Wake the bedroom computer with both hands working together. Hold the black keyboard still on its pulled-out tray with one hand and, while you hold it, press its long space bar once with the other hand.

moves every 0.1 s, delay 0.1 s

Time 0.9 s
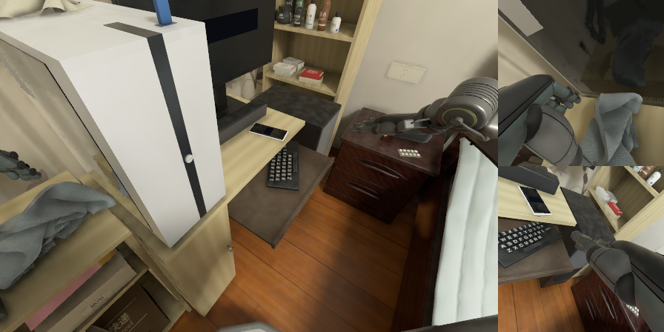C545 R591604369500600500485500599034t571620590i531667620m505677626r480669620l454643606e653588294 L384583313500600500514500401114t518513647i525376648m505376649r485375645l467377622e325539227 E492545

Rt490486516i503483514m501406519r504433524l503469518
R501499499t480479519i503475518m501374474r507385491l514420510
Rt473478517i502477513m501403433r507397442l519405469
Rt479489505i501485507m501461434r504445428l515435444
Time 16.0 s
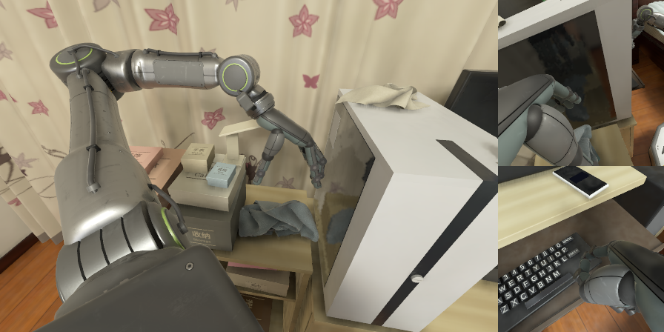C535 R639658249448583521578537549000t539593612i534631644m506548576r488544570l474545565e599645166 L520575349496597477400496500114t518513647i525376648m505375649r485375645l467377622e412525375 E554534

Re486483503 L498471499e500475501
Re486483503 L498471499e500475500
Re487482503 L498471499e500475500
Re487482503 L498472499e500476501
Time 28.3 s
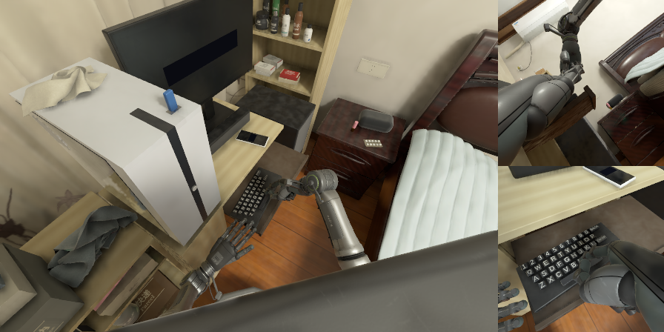C553 R524693351460584463482532593000t539593612i534631644m506548576r488544570l474545565e575656266 L492731327555554564456584468030t566376588i531333620m505324629r479327616l453357605e444655243 E487553

hold
hold
R499502499499501500500 L499506501499500504500
R499504499 L499512503497501508500
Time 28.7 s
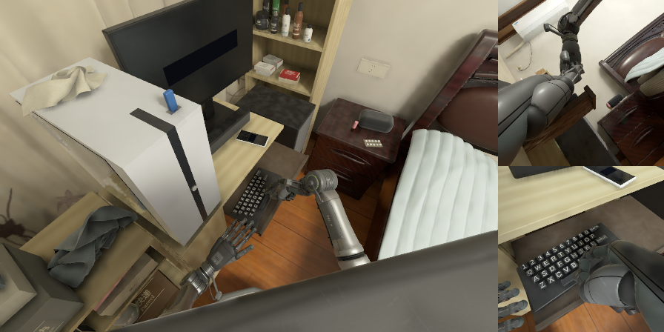C553 R524694351460584463482532593000t539593612i534631644m506548576r488544570l474545565e575656266 L492731327554555564455583468032t566376588i531333620m505321626r479327616l453357605e444655243 E487553

R499506499498502500500 L499515503496501508500m500501500
R499506499498502499500 L499513501496501507500
R499506498498502499500 L498513498496500505500m500496495
R499506498498502499500 L498512496496500504500m500493492
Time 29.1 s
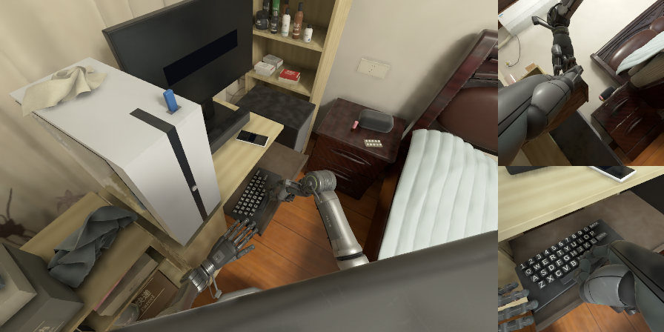C553 R523696351459583462484535593000t539593612i534631644m506548576r488544570l474545565e574656266 L491736328550562561448577465031t566376588i531333620m505322627r479327616l453357605e444655244 E487553

L498510496496499502500m501495493
R499502499 Lm501503503
Li501497497m502504503
Li501497496m502504503
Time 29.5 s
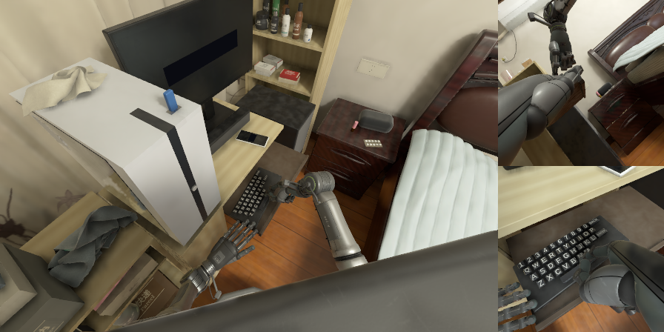C553 R523697351459583462486536592000t539593612i534631644m506548576r488544570l474545565e573656266 L491738327549564560447576462035t566376588i531332619m504316620r479327615l453357605e443654245 E487553

Li501496495m502501499r500501502
R500500500 Lm502505503
R500505500 Li500500499m502504501
R500510499 L500501498m501502500r500502502
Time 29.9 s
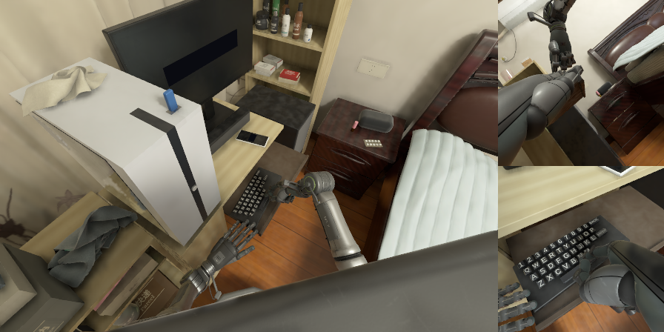C553 R523698351459583462486536592000t539593612i534631644m506548576r488544570l474545565e573656266 L491739327549564560447576462036t566376588i532328614m505317619r479325613l453357605e443654245 E487553

R500512499 Lm501497496r500503503
R499512499 Lm501501502
R499510499 Lr501503503
R499509499 Lm499501503r501505505
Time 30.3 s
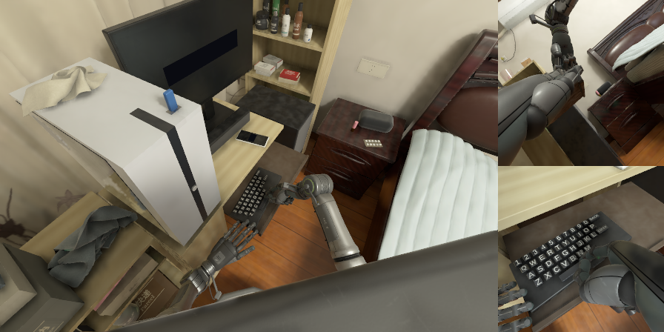C553 R523702351459583461485536592000t539593612i534631644m506548576r488544570l474545565e572656266 L491739327548564559447575462036t566376588i532329615m506316618r478325613l453357605e444655244 E487553

R500506499 Lm499499500r501505505
Lm499500501r501505505
Lm499502503
Ri498502500 Lr502503504
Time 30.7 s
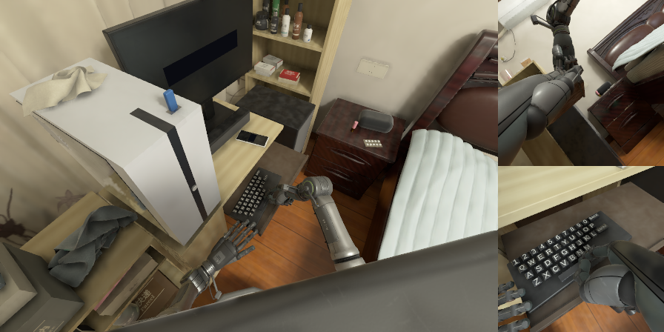C553 R523703352459583463486534593000t539593612i536629645m506548576r488544570l474545565e572656266 L491739327548564559447575462036t566376588i532329615m505315618r478327614l453357605e444655245 E487553

hold
R499501498i497503499 Lm500502503
R499495498 Lm500503504r502505506l500497497
R500486499
R500476500i498502499 Lr502506507l500497497
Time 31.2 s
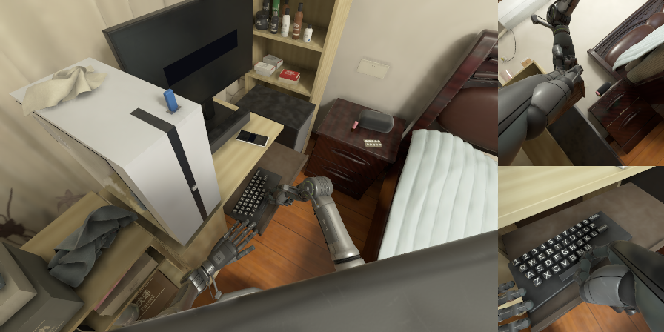C553 R523702351459583463486535593000t539593612i533632644m506548576r488544570l474545565e573656265 L491739327549564560447576462036t566376588i532329615m506316619r479327614l453354603e444655244 E487553

R500471500 L500500498m499504504r502506507l499498497
R499475499i501499500 L501492500502500498500
R499484497 L501484500505501496500m499504504l500499498
R494494489500500503500 L496486490507502495500r502504505l500499498
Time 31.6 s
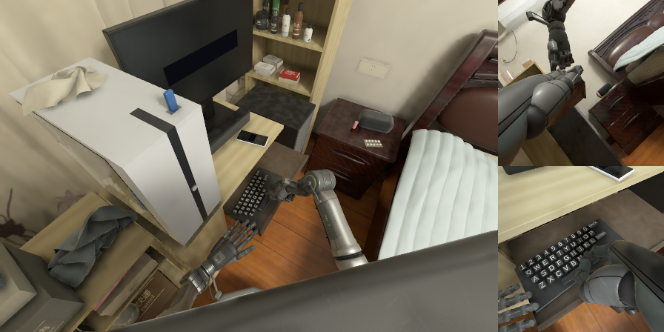C553 R523694351459583462486535592000t539593612i533631644m506548576r488544570l474545565e573656267 L491736327550562561448578464034t566376588i532329615m505320623r480331620l452355603e444655243 E487553

R489500478500501506500 L489493476506502495500m500499499r500499499
R481505464500503510500 L481500459506503495500m501498498r499496496
R477507454501504512500 L476500448506503494500r499496495l500498497
R474508449501505514500 L474494445507504493500m500498499
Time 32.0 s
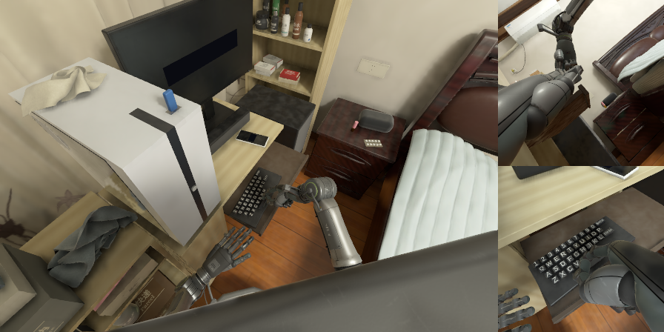C553 R517695341451579463485534593000t539593612i534631644m506548576r488544570l474545565e570657254 L486735316555554564452583472035t566376588i532329615m505318622r480329618l453356604e440656237 E487553

R473508448500505514500 L475487448507504491500m500499499r499499498
R473510449499506514500 L486480461506502490500
R473512451499506513500 L496478475505500491500
R477514459498506509500 L503482489503499494500
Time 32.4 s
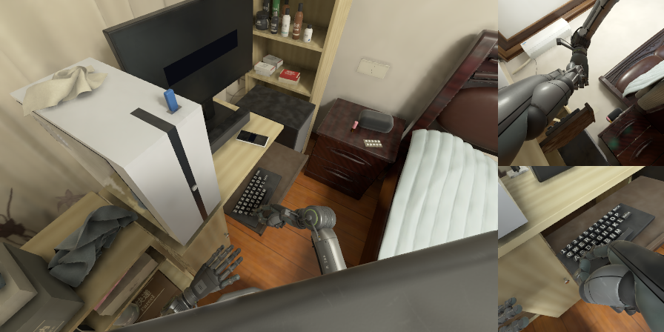C553 R507698324436570467486531594000t539593612i534631644m506548576r488544570l474545565e561655233 L481729302562543566460589479034t566376588i532329615m505321626r479328616l454356605e438657226 E487553

R482513470498505506500 Lm500501500
R489508483
R495504492 Lm500496494
hold
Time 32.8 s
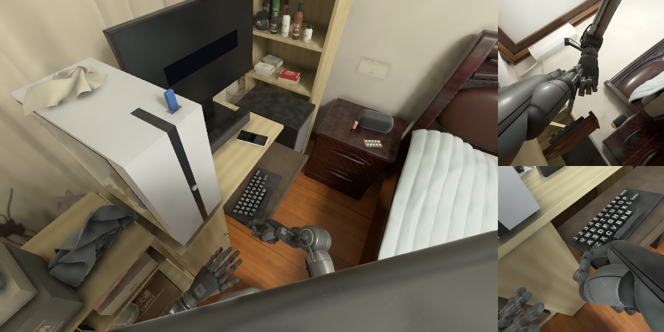C553 R502701316431566469488532594000t539593612i534631644m506548576r488544570l474545565e554653224 L481726301563541567462590480032t566376588i532329615m505324630r479328616l454356605e439657224 E487553

hold
hold
R500499499500501500500
L501500499m500501500
Lm500496495
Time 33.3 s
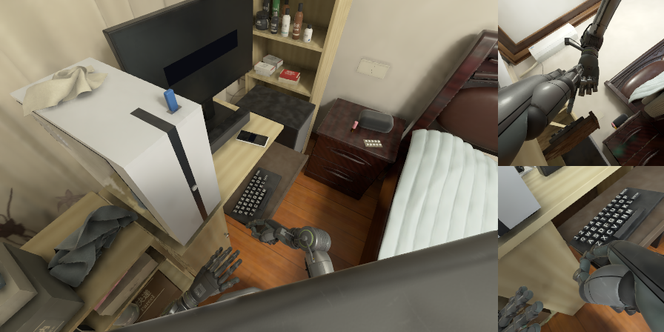C553 R502701316431566469489533594000t539593612i534631644m506548576r488544570l474545565e553653223 L481726301563541567462590480033t566376588i532329615m505321626r479328616l454356605e439657224 E487553

hold
L501499499
hold
Lm500501500
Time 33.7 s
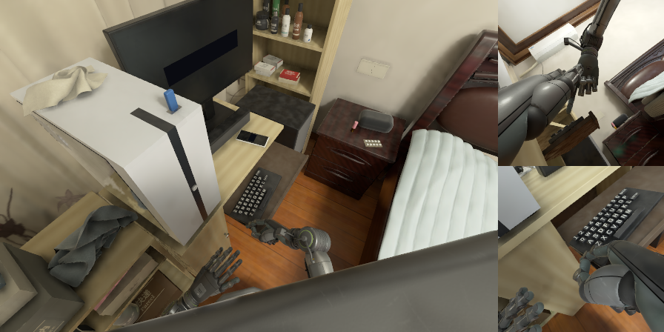C553 R502701316431566469489533594000t539593612i534631644m506548576r488544570l474545565e553653223 L482726301563541567462591480034t566376588i532329615m505321626r479328616l454356605e439657224 E487553

hold
R501501500 Lm500501500
R501510500499500499500 Lm500493492
R501520499498501498500
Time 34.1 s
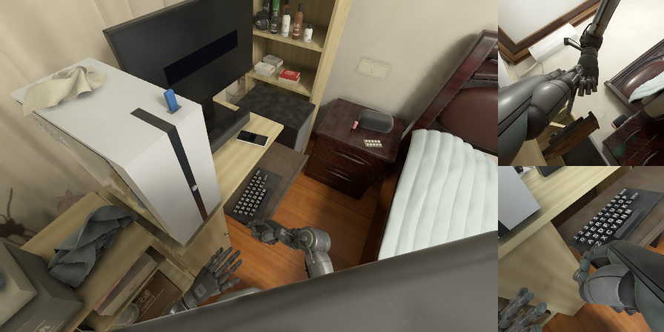C553 R502701316431566469489533594000t539593612i534631644m506548576r488544570l474545565e554653224 L482726301563541567462590480031t566376588i532329615m505325631r479328616l454356605e439657224 E487553

R500522499497501498500
R500518500498501498500
R502510505501502497500 Lm500501500
R504506511504504496500 Lm500501500
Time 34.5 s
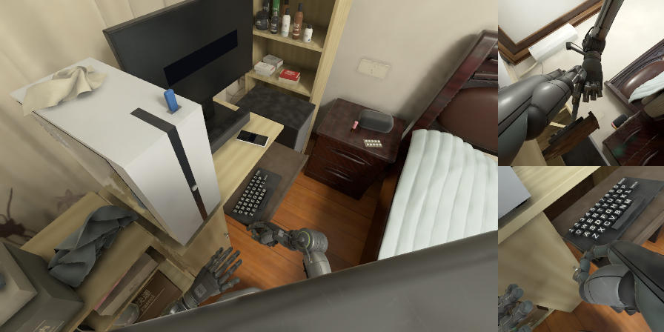C553 R502708316432566468491536593000t539593612i534631644m506548576r488544570l474545565e554653225 L482726301563541567462590480034t566376588i532329615m505320624r479328616l454356605e439657224 E487553

R506503518507505495500
R507503523509506495500 Lm500494493
R508503524509506494500i500501500
R508503522509505494500 Lm500494493
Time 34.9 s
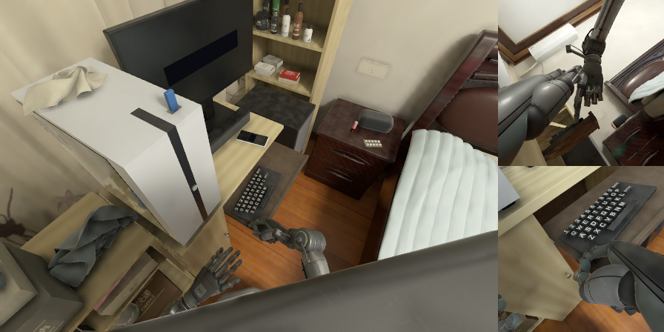C553 R504710322434571476497530595000t539593612i534629645m506548576r488544570l474545565e553654226 L482726301563541567462591480032t566376588i532329615m505323629r479328616l454356605e439657224 E487553

R506501514i500502500 Lm500501500
R503500507 Lm500501500
Lm500501500
Ri500502499 Lm500494492
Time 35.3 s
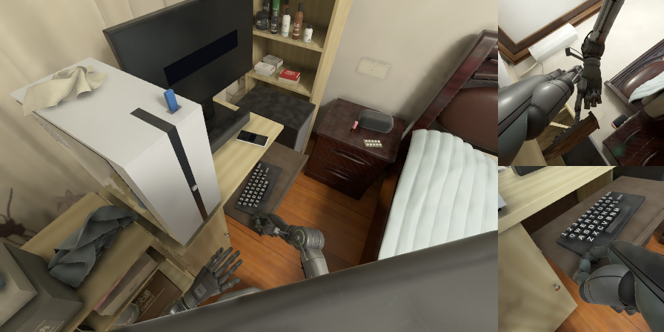C553 R506711328437576484502522597000t539593612i534629645m506548576r488544570l474545565e553654228 L482726301563541567462590480032t566376588i532329615m505324629r479328616l454356605e439657224 E487553

Ri500503499
R501500501501501500500
R505501508504504499500i501504498
R509503516508506497500
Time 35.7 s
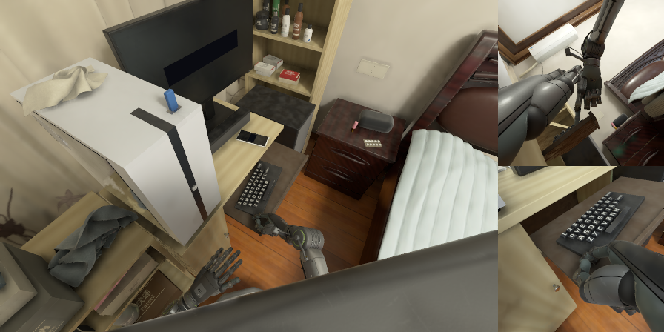C553 R506711328437576485503522598000t539593612i534630645m506548576r488544570l474545565e553654227 L482726301563541567462590480033t566376588i532329615m505321626r479328616l454356605e439657224 E487553

R514504522510507496500 Lm500501500
R517504525510505495500 Lm500496495
R519504525509503496500i500503499
R520503526507501495500
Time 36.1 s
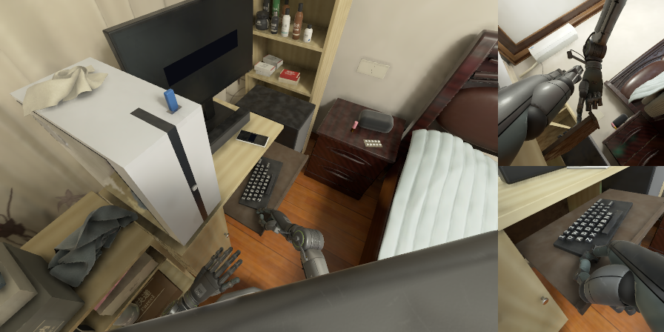C553 R511713335439579496510512599000t539593612i535631644m506548576r488544570l474545565e555654229 L482726301563541567462591480032t566376588i532329615m505324629r479328616l454356605e439657224 E487553

R521502526506500495500
R521501527505499495500 Lm500501500
R522500527504498494500i499501500
R522500527503497494500 Lm500496495
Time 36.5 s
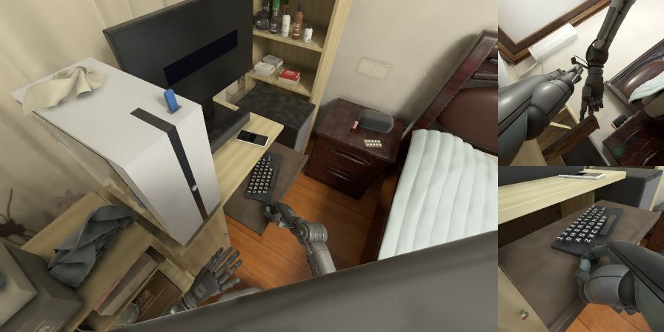C553 R519714346444583502510504599000t539593612i535632644m506548576r488544570l474545565e563656237 L482726301563541567462590480032t566376588i532329615m505323628r479328616l454356605e439657224 E487553

R522499528502497493500i499500500
R521498528501496493500i500501499
R521498529501496493500i500501499
R519497527500496493500 Lm500501500
